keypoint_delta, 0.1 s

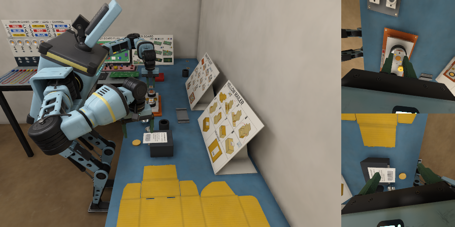R -132 533 664, -1 100 -1, -94 -1 -33, 102. L -129 584 1238, 0 100 0, 100 0 6, 27. Base. Camera 700, 0 55 84, 100 -1 0

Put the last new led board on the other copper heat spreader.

R500500500 L501506498475500497528500500 B500500500
